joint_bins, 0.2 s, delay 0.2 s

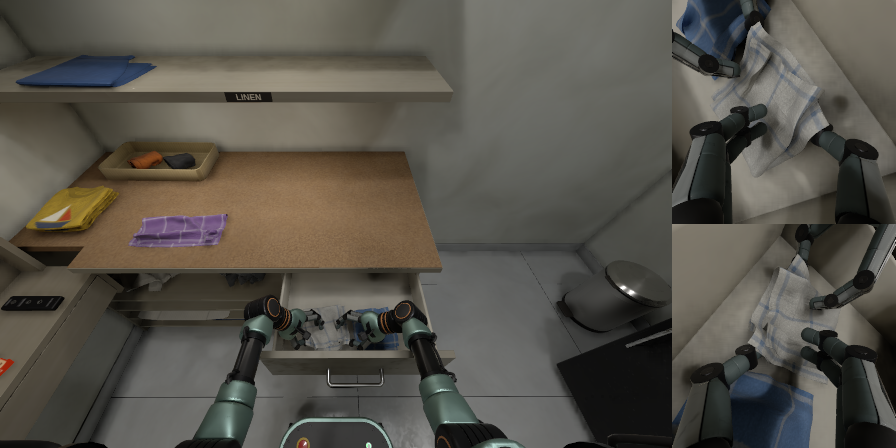R joints 3 -5 65 46 -70 -55, 415 -28 632, 7 73 -68, 77 40 51, 36, tips 0 -27 146, 12 26 147, -12 26 147. L joints -1 -7 77 23 -74 -45, 415 73 631, 7 -49 -87, -77 53 -36, 36, tips 0 27 145, 12 -26 146, -12 -26 146. Torso joints 705. Base. Head 0 48. Camera 131 0 1465, 67 0 -74, 0 -100 0

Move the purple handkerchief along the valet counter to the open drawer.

126 129 132 126 126 130 71 128 128 128 128 128 128 128 128 128 127 128 132 124 126 130 72 128 128 128 128 128 128 128 128 128 128 128 128 128 128 128
